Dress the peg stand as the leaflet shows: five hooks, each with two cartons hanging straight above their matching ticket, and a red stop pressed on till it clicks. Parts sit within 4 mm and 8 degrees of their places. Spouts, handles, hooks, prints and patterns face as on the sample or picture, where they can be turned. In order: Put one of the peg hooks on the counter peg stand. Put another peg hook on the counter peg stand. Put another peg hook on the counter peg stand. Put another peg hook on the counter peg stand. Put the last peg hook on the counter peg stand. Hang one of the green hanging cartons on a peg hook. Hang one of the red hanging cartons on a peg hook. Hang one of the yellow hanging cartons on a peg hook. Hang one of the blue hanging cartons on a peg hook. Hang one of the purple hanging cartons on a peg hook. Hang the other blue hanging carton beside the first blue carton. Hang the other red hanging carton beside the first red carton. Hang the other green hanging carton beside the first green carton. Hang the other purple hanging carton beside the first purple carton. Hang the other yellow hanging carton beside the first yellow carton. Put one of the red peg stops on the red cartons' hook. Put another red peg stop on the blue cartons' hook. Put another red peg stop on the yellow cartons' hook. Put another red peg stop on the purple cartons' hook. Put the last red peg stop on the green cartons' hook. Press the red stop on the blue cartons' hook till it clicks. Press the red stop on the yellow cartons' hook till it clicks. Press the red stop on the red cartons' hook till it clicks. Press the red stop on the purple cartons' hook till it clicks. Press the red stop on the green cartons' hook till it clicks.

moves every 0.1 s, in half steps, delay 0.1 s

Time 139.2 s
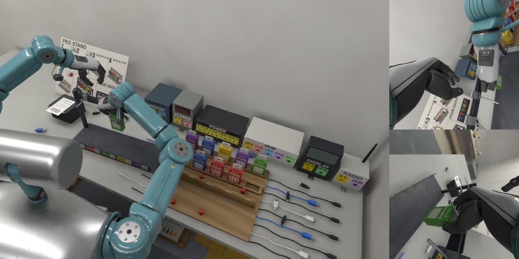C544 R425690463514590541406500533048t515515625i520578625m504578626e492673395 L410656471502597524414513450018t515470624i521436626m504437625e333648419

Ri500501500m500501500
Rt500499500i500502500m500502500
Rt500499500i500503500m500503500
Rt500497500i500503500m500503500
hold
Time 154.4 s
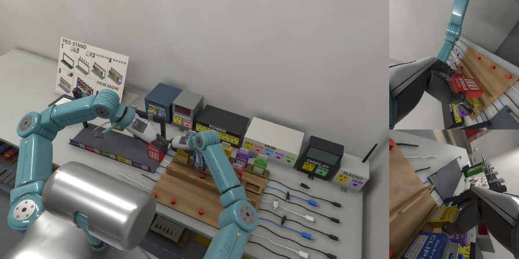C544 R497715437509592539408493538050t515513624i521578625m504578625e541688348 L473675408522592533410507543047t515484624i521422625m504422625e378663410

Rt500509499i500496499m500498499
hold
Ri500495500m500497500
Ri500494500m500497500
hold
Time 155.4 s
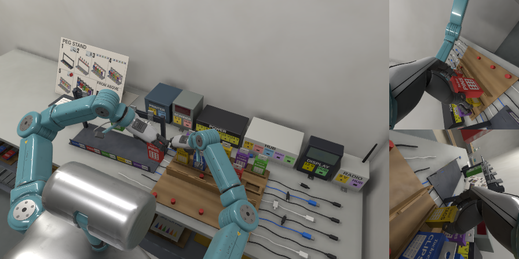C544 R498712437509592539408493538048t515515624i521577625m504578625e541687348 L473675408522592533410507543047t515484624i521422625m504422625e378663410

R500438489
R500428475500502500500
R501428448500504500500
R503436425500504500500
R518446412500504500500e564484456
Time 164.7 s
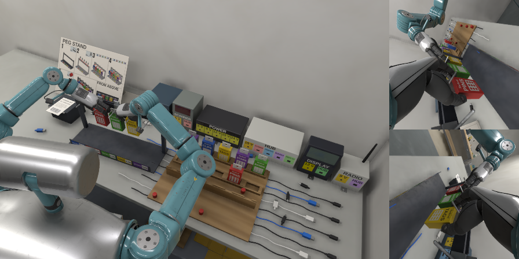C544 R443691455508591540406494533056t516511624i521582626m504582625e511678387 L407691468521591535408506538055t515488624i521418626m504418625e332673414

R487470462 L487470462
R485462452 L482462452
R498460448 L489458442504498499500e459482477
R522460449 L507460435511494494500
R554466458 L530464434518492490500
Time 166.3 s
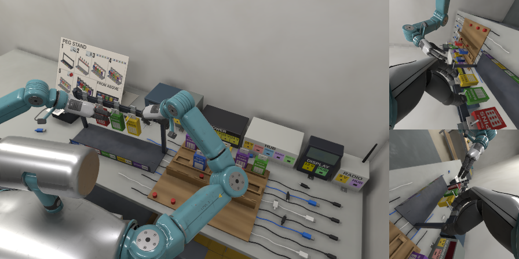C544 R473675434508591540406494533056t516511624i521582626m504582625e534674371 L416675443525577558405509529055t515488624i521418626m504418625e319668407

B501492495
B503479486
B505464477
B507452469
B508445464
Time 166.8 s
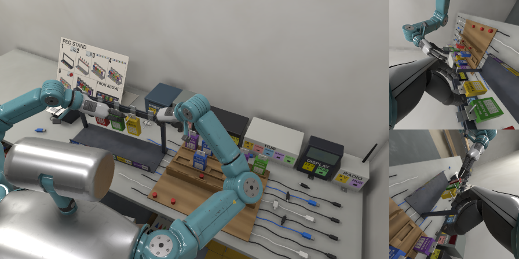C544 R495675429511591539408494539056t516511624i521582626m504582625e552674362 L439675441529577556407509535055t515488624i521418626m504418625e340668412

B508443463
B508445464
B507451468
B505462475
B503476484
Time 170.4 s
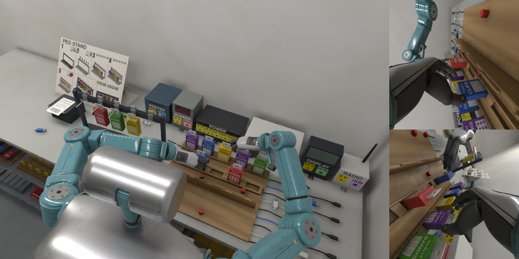C544 R559706430510592538408494538056t516511624i521582626m504582625e585690341 L511710423539568562411512543055t515488624i521418626m504418625e403689421

R500524508 L509518517
R500528511500502500500 L510520518
R502526510 L512518517
R503522508 L509516514
R502518507 L507514513e504498501
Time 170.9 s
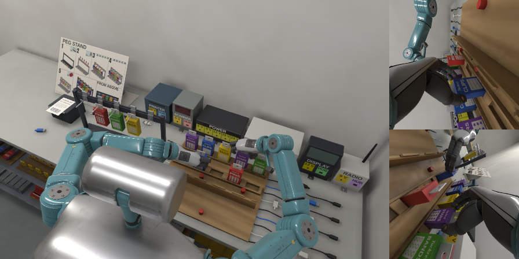C544 R560712433510592539408493539056t516511624i521582626m504582625e584693341 L514715427539568561411513543055t515488624i521418626m504418625e404691421

R500514506 L504510510
R501508504 L504506507
hold
R500500500
hold
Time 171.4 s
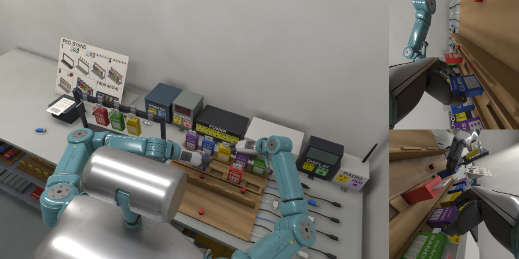C544 R560715434510592539408493539056t516511624i521582626m504582625e584694342 L515717428539568562411513543055t515489624i521418626m504418625e404691421

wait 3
L499500501
hold
L499500501
hold
hold
Rt500504500i500497500m500497500 Lt500497500i500502500m500503500
Rt500506500i500495500m500495500 Lt500494500i500504500m500505500
Ri500495500m500495500 Li500504500m500505500
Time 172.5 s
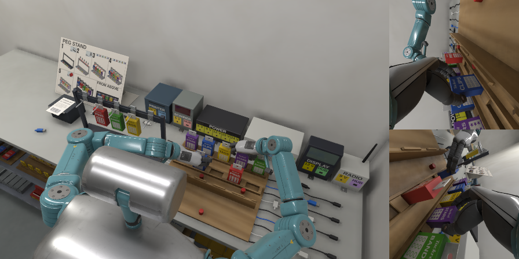C544 R560715434510592539408493539051t516514624i521579626m504580625e584694342 L515717429539568562411513543051t515487624i521419626m504420625e404691421

Rt499500500i500498500m500495500 Lt500501500i500505500m499500500
Rt500503500i500498500m500499500 Lt500501500i500505500
Rt500508499i500496499m500499499 Lt500497500i500502500m500502500
Rt500510499 Lt501490499i500502499m500503499
Ri499495499m500497499 Lt501489499i500503499
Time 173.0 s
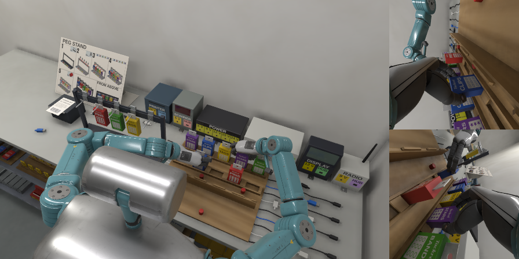C544 R560715434510592539408493539048t515515624i522578625m504579625e584694342 L515717429539568562411513543049t515486625i521422626m504421625e404691421

Li500504499m500503499
Li500505499
hold
Lm500504500
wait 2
R500494500e503490500 L499494499
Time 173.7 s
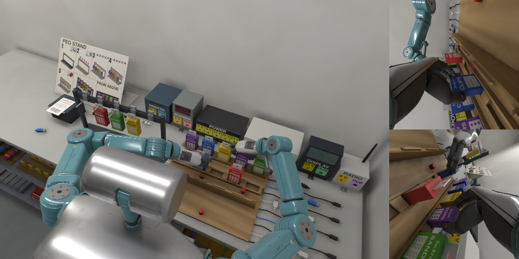C544 R560715434510592539408493539048t515515624i521578625m504578625e584694342 L515717429539568562411513543048t515485624i521422625m504421625e404691421

R500486500 L499486499
R500472500 L500470500
R500456500 L500456500
R500432500 L491438497
R499414499 L477424495
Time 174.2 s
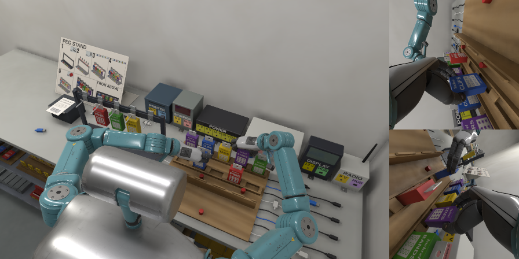C544 R560705434510592539408493539048t515515624i521578625m504578625e584688343 L514707428539568562411513543048t516485624i521423625m504421625e404686422

R496400496 L453418491
R490398490500502500500 L433420486
R474414469500508500500 L419426483
R457438447500512500500e521476476 L413430480
R444456429500516500500e528486463 L413430480
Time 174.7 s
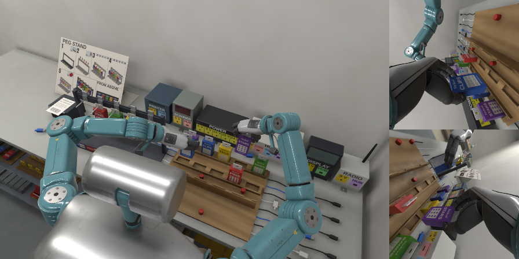C544 R555682428512591539410493543048t515515624i521578625m504578625e585677344 L496687425539568562411513543048t516485624i521423625m504421625e388674419

R434466419500518500500e526490464 L419434480
R435474420499518501500e519490471 L436448486
R444480432499516501500e512488481 L456466491
R464484454499510501500e506490491 L479482496
R480492475499504501500e504490493 L493494499
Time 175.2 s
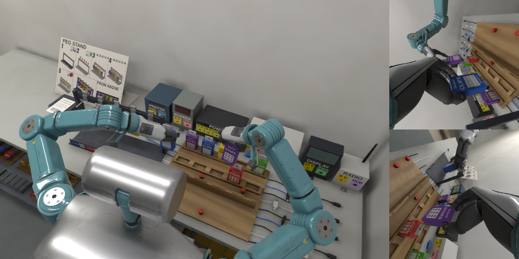C544 R540675409518591537417493556048t515515624i521578625m504578625e590674337 L482675421539568562411513543048t516485624i521423625m504421625e375668412

R493498490499502501500e500496500
hold
R500500500
hold
hold
hold
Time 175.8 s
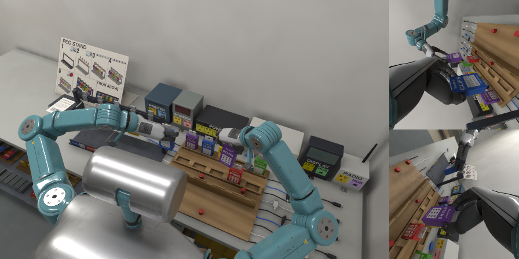C544 R539675408517592536418493557048t515515624i521578625m504578625e590674337 L482675421539568562411513543048t516485624i521423625m504421625e375668412

B499503505
B496512518
Lt499492499i499504500m501504499 B491524535
B487534550
B484540559
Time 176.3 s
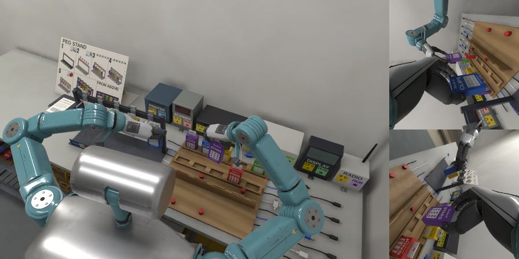C544 R519675416514592538413493548048t515515624i521578625m504578625e576674350 L460675424533568565407512534048t515485624i521422625m504421625e356668404

B484540560
B486535554
B489527541
B494516524
hold
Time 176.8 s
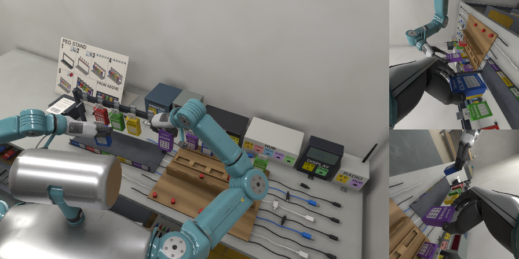C544 R478675424508592539406494533048t515515624i521578625m504578625e547674370 L419675421522568570402513517048t515485624i521423625m504421625e320668384

hold
hold
hold
hold
hold
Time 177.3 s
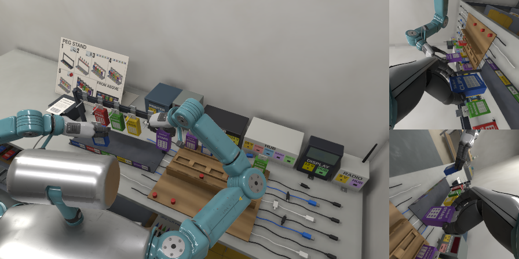C544 R479675424507592539406493533048t515515624i521578625m504578625e548674370 L421675422521568570402513517048t515485624i521423625m504421625e321668385

hold
R494502500 L489504509500502500500
R484506502501500499500 L476508519500504500500
R469514503504500499500 L457516536501506499500
R459520505506502497500 L439524549503508500500
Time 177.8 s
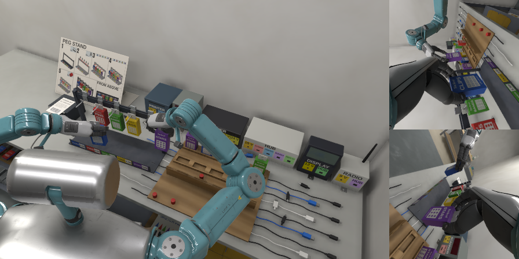C544 R476676425508591541406493532048t515515624i521578625m504578625e546674371 L416677426523568569403513520048t515485624i521423625m504421625e318671381

R446526507507502496500 L425530561501510501500
R436530508508502494500 L420530565501512501500
R434532508508500494500 L420530565503512500500
R436530508507500496500 L420532565504512501500
R448528511506502497500 L420532565504512501500
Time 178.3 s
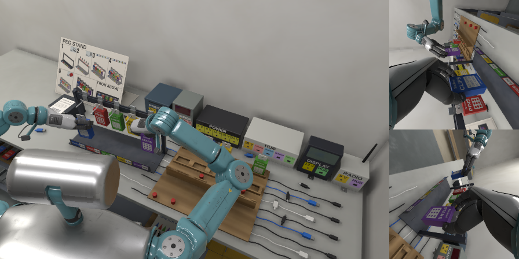C544 R461684427513588546406496533048t515515624i521578625m504578625e537676378 L396685442530567568405512530048t515485624i521423625m504421625e311677373

R464524518506502497500 L423530565504512501500
R481520523504500499500 L439528560504510501500e510510515
R495516526 L459526557501508501500e516506524
R505514524 L481522551501504501500
R507510521 L499518544
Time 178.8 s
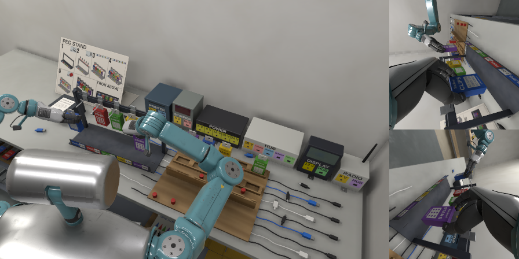C544 R456689433514586548406496534048t515515624i521578625m504578625e532679381 L382692458536566566409511539048t515485624i521423625m504421625e315680377

R506504514 L506512528
R503502508 L506506517
hold
Ri501495500
Lt501491499i501504500m499503499
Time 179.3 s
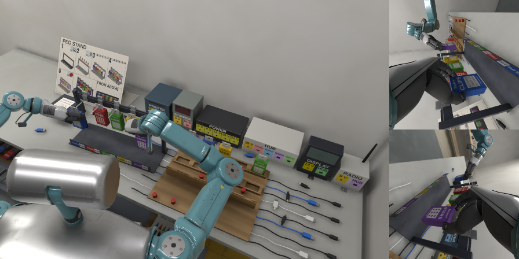C544 R457690435514586548406496534048t515515624i521578625m504578625e532679381 L383694463536566566408511538048t515485624i521423625m504421625e317681380

hold
hold
hold
L501500501
L503500500
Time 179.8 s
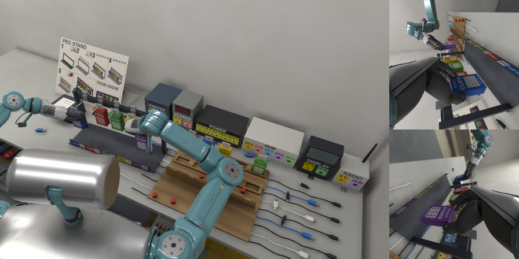C544 R457690435514586549406496534047t515516624i522578626m504577625e532679381 L383694463535566567408511538048t516485624i522422626m503421625e317681380

hold
hold
hold
R501500501503500500500 L500500503497502500500
R501500501508502500500
R504500504511502500500 L502498507496502501500
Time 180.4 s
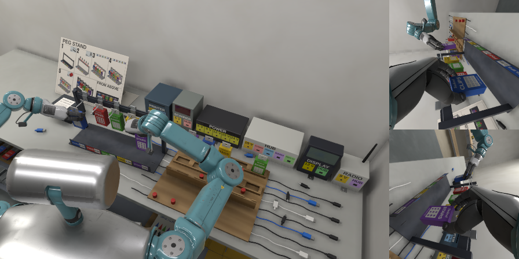C544 R457690436514585551406495534047t515516624i522578626m504577625e533680380 L384694463536567565409511539048t516485624i522422626m503421625e318681381

R504498507510502501500t502508499i499494499m500499500 L503498511494502500500
R504500510507502501500 L504498513496502501500
R506502514 L505500515
R507500518503500500500 L506500517
R509500522 L509500522
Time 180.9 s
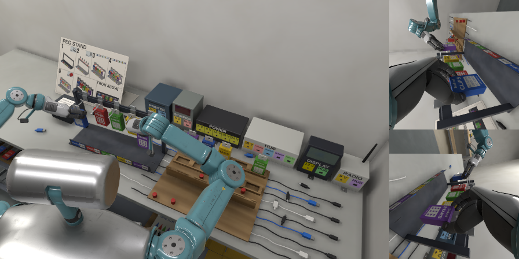C544 R458690439514582556407493535046t516516624i522579625m504577625e534681380 L385694466536569563409511540048t516485624i522422626m503421625e322681386

R509500528 L512498528
R510498532 L512498534
R512498534 L512498534
R512498531 L510500530
R509500522 L507500521500500500500
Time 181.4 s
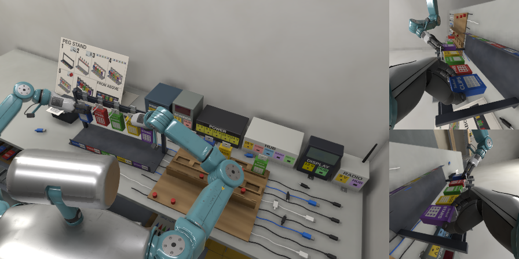C544 R461690447515582556407493535046t516516624i522579625m504577625e533681380 L388694475536569563409511540048t516485624i522422626m503421625e329680392

R504502513 L504500513
L503500506
R501502501t500507499 L501502501
hold
hold
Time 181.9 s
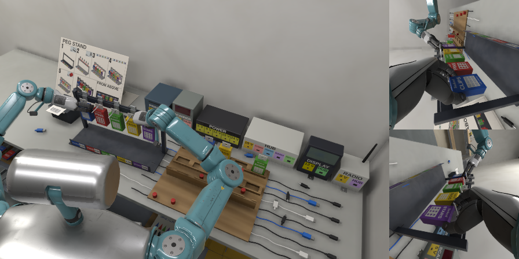C544 R462690449514582556407493535046t516516624i522578625m504577625e533681380 L389694476536569563409511540048t516485624i522422626m503421625e331680394

R500500500
hold
Rt500506499i500495499 Lt500494500i499504500
Rt500502500i500498500m500499500 Lt500498500i500501500m500501500
Rt500499500i500501500m500501500 Lt500501500i500499500m500499500
Rt500499500i500501500m500502500 Lt500501500i500498500m500498500
Rt500498500i500502500m500503500 Lt500502500i500498500m500498500
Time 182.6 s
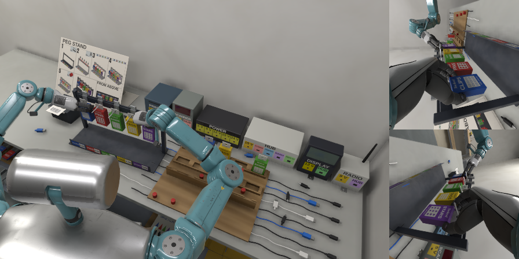C544 R462690449515582556407493535049t516515624i522580625m504577625e533681381 L389694476536569563409512540051t515487625i522421626m503420625e331680394

Rt500498500i500502500m500503500 Lt500502500i500497500m500497500
Rt500497500i500503500m500503500 Lt500502500
Ri500501500 Li500498500m500499500
Rm500502500
Ri499500500 Lm501500500
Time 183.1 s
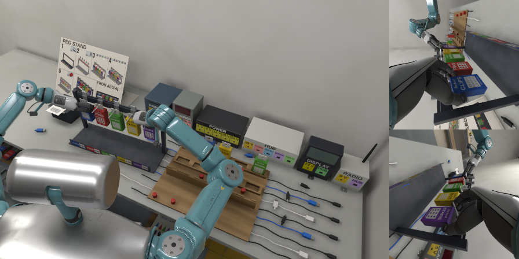C544 R462690449514582556407493535055t516512624i522582625m504581625e533681381 L389694476536569563409512540055t515489625i522418626m503417625e331680394

Rt499500500
R499498496 L499498496
R496492490 L496492490
R493482479 L491484480
R488476469 L488476469
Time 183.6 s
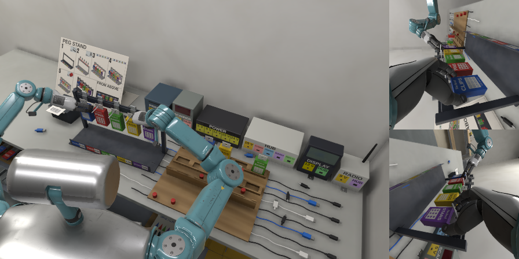C544 R461688447514582556407493535056t515512624i521582625m504582625e533680381 L388692474536569563409511540056t515489625i522418626m504417625e329680392

R485468458e503474500 L485466455e463484470
R488462449 L486462445
R510468449 L502468435497500500500
R539480457 L524478426496498501500
R573496470 L551496421496496501500
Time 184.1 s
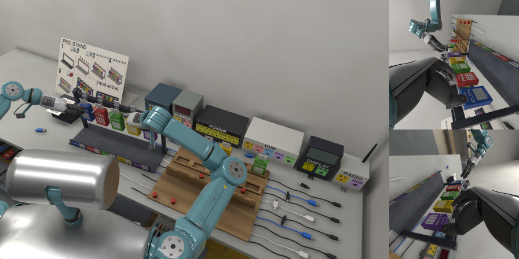C544 R463680435515581556407493535056t515512624i521582625m504582625e537675378 L387684459535570563409511539056t515489625i522418626m504417625e319677383

R592508480 L568508418493494502500
R582512487 L576516418493496502500e484492479
R561510492 L579516418493496502500
R531504497 L578516417493494502500
R511502500 L576516418493494502500
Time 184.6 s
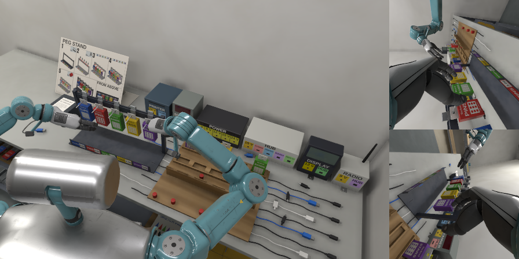C544 R480682431514582556407493535056t515512624i521582625m504582625e550679367 L406688437530574561406511533056t515489625i522418626m504417625e315675378

L565512432493496502500
L549508450
L528506471497500500500
L511504488
L503500497
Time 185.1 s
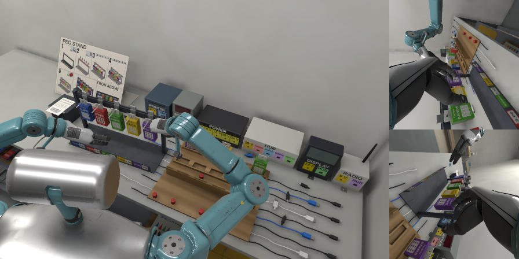C544 R480682431514582556407493535056t515512624i521582625m504582625e550679367 L417690425528576559405511530056t515489625i522418626m504417625e318674381

hold
L500500500
hold
B500499499
B502492495
B504480488
B507466480
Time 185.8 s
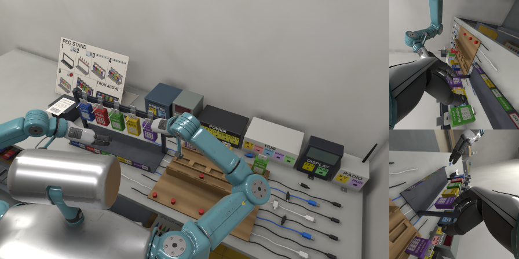C544 R486682430516582556407493536056t515512624i521582625m504582625e555679365 L422690426530576558406512532056t515489625i522418626m504417625e323674384

B509454473
B511446468
B511443466
B511443466
B510447468
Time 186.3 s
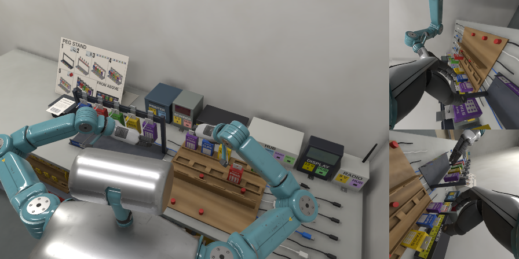C544 R531682423522582553412493547056t515512624i521582625m504582625e591679350 L468690426536576554410512543056t515489625i522418626m504417625e363674396

B509455473
B507467480
B504480488
hold
hold
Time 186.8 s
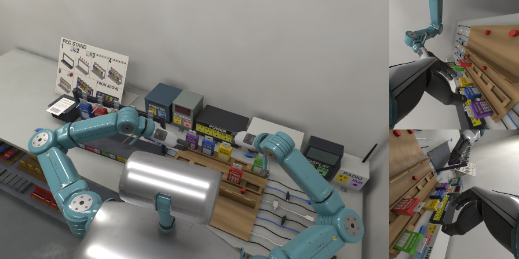C544 R556682417525582552415492553056t515512624i521582625m504582625e611679340 L493690424539576552413511549056t515489625i522418626m504417625e386674401

hold
hold
hold
hold
hold
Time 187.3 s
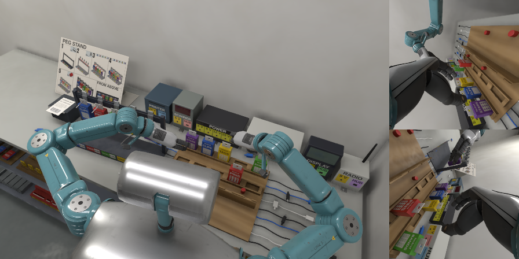C544 R554682417525582552415493553056t515512624i521582625m504582625e610679340 L491690424539576552413512549056t515489625i522418626m504417625e385674401

R492504509499498501500
R479508519496496501500
R461514535493494502500
R444518549490492504500
R433522561489488506500
